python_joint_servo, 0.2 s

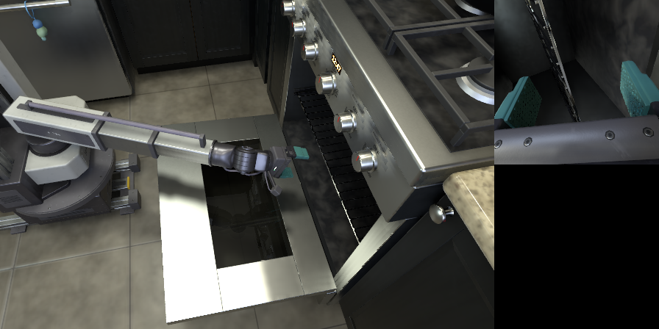R joints 25 159 159 46 -33 39, 869 -305 419, 93 1 -38, -38 0 -93, 94. Torso joints 19. Base. Camera 588 -881 1304, 11 56 -82, 98 -20 0
arm.servo_j([0.440, 0.159, 0.159, 0.811, -0.583, 0.673])
arm.gripper.move(0.094)
torso.move(0.019)
base.move(0.000, 0.000, 0.000)

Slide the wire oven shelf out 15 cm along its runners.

arm.servo_j([0.429, 0.167, 0.167, 0.798, -0.577, 0.688])
arm.gripper.move(0.054)
